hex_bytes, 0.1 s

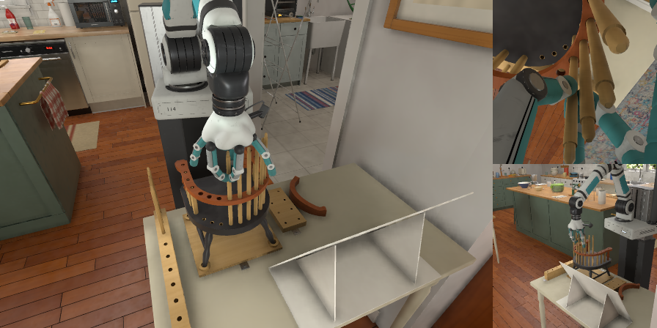R -37 351 462, -3 100 1, -16 0 -99, 3, tips 0 -10 145, 89 -29 145, 5 7 145, -7 7 146, -89 -29 145. Base. Camera 662, 0 58 82, 100 0 0

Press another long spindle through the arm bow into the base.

805804821800800800FF6800800800800800800800800800800800800800800800800800800
